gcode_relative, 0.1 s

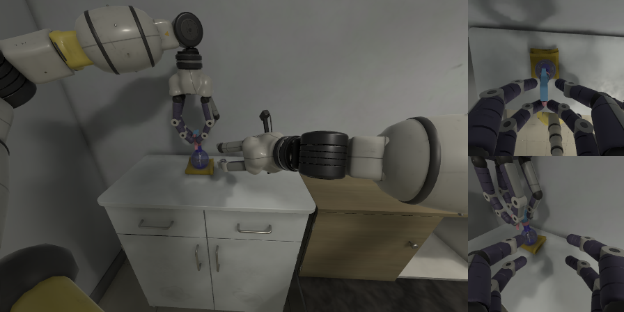R 683 284 161, 51 79 -35, 84 -54 -1, 98, tips 30 -62 234, 29 62 234, -29 62 234, -29 -62 234. L 676 465 195, 3 4 -100, 45 -89 -2, 41, tips 30 33 234, 29 -33 234, -29 -15 235, -29 15 235. Camera 164 41 431, 80 40 -45, 45 -89 0

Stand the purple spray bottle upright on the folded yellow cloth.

T1 G91 G1 X0.0 Y-0.1 Z0.0 A0.0 B0.0 C0.0 S98.2
T2 G91 G1 X2.2 Y1.3 Z1.6 A-0.6 B0.4 C0.4 S30.7
